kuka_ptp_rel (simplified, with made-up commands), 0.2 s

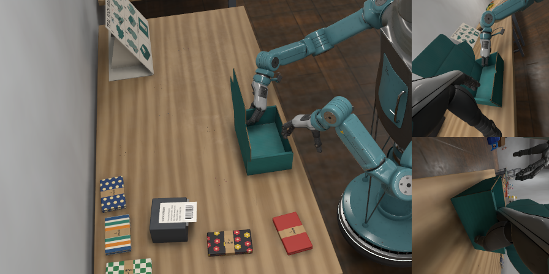R joints 53 25 -40 86 60 -59 -69, 627 -112 818, 56 -1 -83, 2 100 0, 3, tips 15 48 122, 20 66 124, 4 67 124. L joints 54 33 -28 117 60 -93 2, 500 151 932, 0 0 -100, -67 75 0, 96, tips 15 12 123, 21 -106 124, 4 -107 125. Torso joints 234. Base. Camera 892 1251 2119, -5 -71 -71, -99 14 -7

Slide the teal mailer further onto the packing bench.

R: PTP_REL {A1 2.65, A2 -2.54, A3 -0.10, A4 -7.21, A5 1.58, A6 1.13, A7 -3.94}
R: GRIP(0.0)
R: SET_thumb({thumb_x 0.8, thumb_y 3.0, thumb_z -3.0})
R: SET_index({index_x -0.2, index_y -2.0, index_z -1.0})
R: SET_middle({middle_x -0.1, middle_y -2.0, middle_z 0.0})
L: PTP_REL {A1 -0.03, A2 0.03, A3 0.03, A4 0.05, A5 0.02, A6 0.00, A7 0.01}
